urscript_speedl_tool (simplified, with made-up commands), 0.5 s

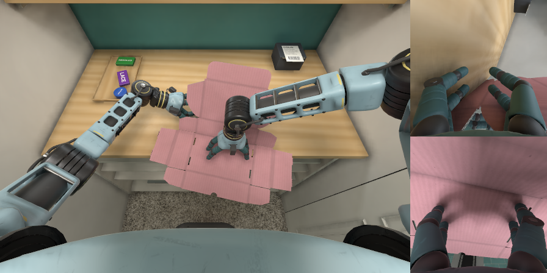R 80 570 272, -1 100 1, 100 1 -1, 112, tips 15 -68 131, 19 69 130, -19 66 131, -19 -66 131. L -16 539 431, 90 44 2, 43 -88 22, 35, tips 19 26 131, 19 -25 131, -19 -25 131, -19 26 131. Base. Head 0 60. Camera 586, 0 86 51, 100 0 0

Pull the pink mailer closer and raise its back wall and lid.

right: speedl(in_tool([0.058, 0.000, 0.000, -0.01, 0.01, 0.01]), a=5)
right: rq_move(17)
right: set_thumb([0.005, 0.004, 0.002])
right: set_index([0.000, -0.005, 0.002])
right: set_middle([0.000, 0.000, 0.000])
right: set_ring([0.000, 0.002, -0.001])
left: speedl(in_tool([0.005, 0.013, -0.003, 0.10, -0.15, -0.06]), a=5)
left: rq_move(175)
left: set_thumb([0.000, 0.000, 0.000])
left: set_index([0.000, 0.000, 0.000])
left: set_middle([0.000, 0.000, 0.000])
left: set_ring([0.000, -0.003, 0.000])
set_base([0.000, 0.000, 0.002])
set_head([0.00, 0.00])
